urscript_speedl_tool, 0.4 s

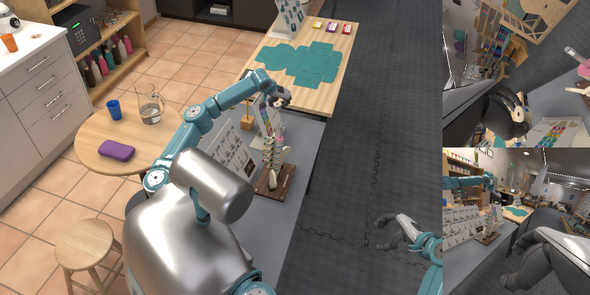R 419 870 494, -43 88 21, 29 -9 95, 53, tips 15 12 125, 24 81 125, 6 81 125. L 212 922 1167, -9 91 41, -99 -2 -17, 33, tips 15 -23 124, 23 -71 126, 6 -71 125. Base. Camera 1988, -3 71 70, 100 4 0

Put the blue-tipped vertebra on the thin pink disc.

speedl(in_tool([0.000, 0.000, 0.000, 0.00, 0.00, 0.00]), a=5) # right
rq_move(113) # right
set_thumb([0.000, 0.000, 0.000]) # right
set_index([0.000, 0.000, 0.000]) # right
set_middle([0.000, 0.000, 0.000]) # right
speedl(in_tool([0.058, 0.016, -0.081, -0.16, -0.03, -0.36]), a=5) # left
rq_move(207) # left
set_thumb([0.000, 0.000, 0.000]) # left
set_index([0.000, 0.000, 0.000]) # left
set_middle([0.000, 0.000, 0.000]) # left
set_base([0.000, 0.000, 0.000])
